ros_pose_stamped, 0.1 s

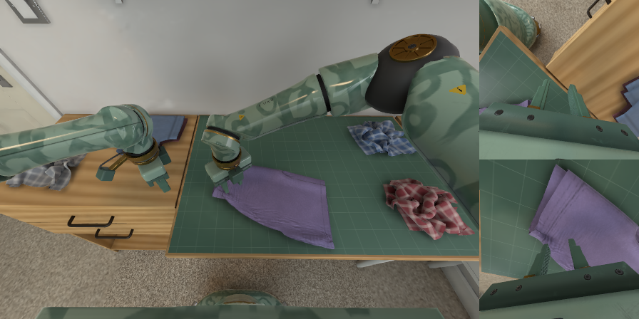R 431 22 860, 1 -6 -100, 55 -83 6, 37. L 422 218 888, 0 0 -100, 83 55 0, 36. Base. Head 0 52. Camera 158 0 1325, 62 0 -78, 0 -100 0
right_pose: {position: {x: 0.4306, y: 0.0222, z: 0.8596}, orientation: {x: 0.958, y: 0.286, z: -0.003, w: 0.031}}
right_gripper: {position: 0.0368}
left_pose: {position: {x: 0.4216, y: 0.2182, z: 0.8882}, orientation: {x: -0.472, y: -0.882, z: 0.002, w: 0.000}}
left_gripper: {position: 0.0361}
base: {forward: 0.0000, left: 0.0000, turn_left: 0.000}
head: {pan: 0.002, tilt: 0.901}

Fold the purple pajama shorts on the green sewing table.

right_pose: {position: {x: 0.4419, y: 0.0305, z: 0.8580}, orientation: {x: 0.976, y: 0.214, z: -0.003, w: 0.036}}
right_gripper: {position: 0.0418}
left_pose: {position: {x: 0.4207, y: 0.2314, z: 0.8928}, orientation: {x: -0.397, y: -0.918, z: 0.002, w: 0.000}}
left_gripper: {position: 0.0411}
base: {forward: 0.0002, left: 0.0002, turn_left: 0.000}
head: {pan: 0.002, tilt: 0.902}
